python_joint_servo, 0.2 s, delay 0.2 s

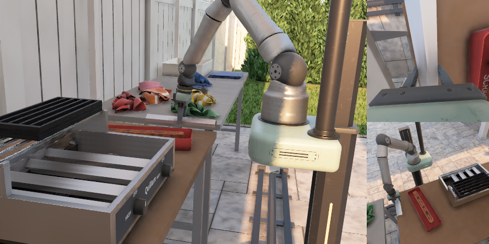R joints 47 44 11 107 -10 25 -29, 448 -311 27, 9 0 -100, 2 100 0, 50. Torso joints 574. Camera 111 1259 441, 20 -95 -26, -98 -21 3
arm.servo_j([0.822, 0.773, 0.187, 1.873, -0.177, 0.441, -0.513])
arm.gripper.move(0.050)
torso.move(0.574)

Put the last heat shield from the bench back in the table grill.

arm.servo_j([0.782, 0.715, 0.184, 1.945, -0.168, 0.422, -0.476])
arm.gripper.move(0.040)
